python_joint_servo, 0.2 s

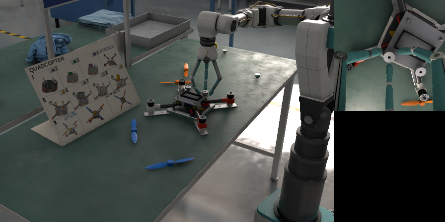R joints 85 8 -83 116 84 -99 99, 420 143 86, 0 0 -100, 99 14 0, 36, tips 0 -24 200, 22 13 199, -21 12 199. Torso joints 299. Base. Camera -512 1300 817, 62 -62 -49, -71 -71 0
arm.servo_j([1.485, 0.134, -1.457, 2.018, 1.458, -1.722, 1.723])
arm.gripper.move(0.036)
arm.move_thumb(0.000, -0.024, 0.200)
arm.move_index(0.022, 0.013, 0.199)
arm.move_middle(-0.021, 0.012, 0.199)
torso.move(0.299)
base.move(0.000, 0.000, 0.000)

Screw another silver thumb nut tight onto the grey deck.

arm.servo_j([1.484, 0.134, -1.458, 2.017, 1.459, -1.723, 1.725])
arm.gripper.move(0.029)
arm.move_thumb(0.000, -0.019, 0.200)
arm.move_index(0.020, 0.012, 0.199)
arm.move_middle(-0.018, 0.010, 0.199)
